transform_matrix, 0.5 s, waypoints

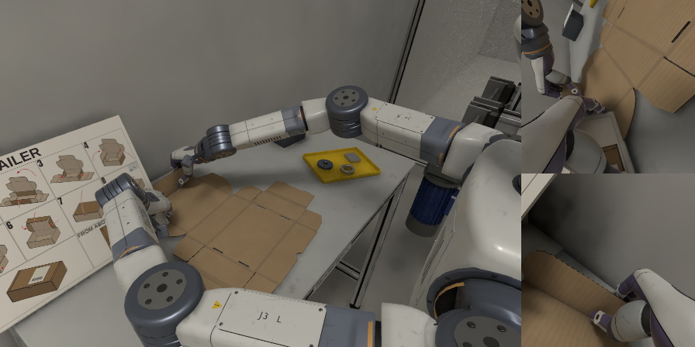R 796 -135 30, 17 2 -99, 98 -4 17, 0, tips 28 39 124, 18 52 123, 3 53 125, -13 56 121, -27 61 109. L 725 54 28, 35 2 -94, -1 100 2, 96, tips 19 10 124, 21 -104 123, 4 -99 125, -13 -107 120, -28 -121 89. Base. Camera 172 491 675, 41 -71 -57, -84 -53 7
right matrix: 0.039 0.985 0.169 0.796 0.999 -0.044 0.024 -0.135 0.031 0.168 -0.985 0.030; gripper: 0.000; thumb: 0.028 0.039 0.124; index: 0.018 0.052 0.123; middle: 0.003 0.053 0.125; ring: -0.013 0.056 0.121; little: -0.027 0.061 0.109
left matrix: -0.936 -0.006 0.352 0.725 0.000 1.000 0.017 0.054 -0.352 0.016 -0.936 0.028; gripper: 0.096; thumb: 0.019 0.010 0.124; index: 0.021 -0.104 0.123; middle: 0.004 -0.099 0.125; ring: -0.013 -0.107 0.120; little: -0.028 -0.121 0.089
base: 0.000 0.000 0.000

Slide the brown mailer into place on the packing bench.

right matrix: 0.151 0.974 0.169 0.789 0.989 -0.150 -0.017 -0.162 0.009 0.170 -0.985 0.023; thumb: 0.022 0.078 0.101; index: 0.020 0.038 0.116; middle: 0.004 0.042 0.120; ring: -0.012 0.052 0.119; little: -0.028 0.059 0.108
left matrix: -0.941 -0.036 0.337 0.732 -0.030 0.999 0.024 0.066 -0.337 0.013 -0.941 0.022; gripper: 0.081; thumb: 0.015 0.007 0.124; index: 0.021 -0.093 0.125; middle: 0.004 -0.097 0.125; ring: -0.013 -0.103 0.121; little: -0.029 -0.119 0.090
base: 0.000 0.000 -0.001
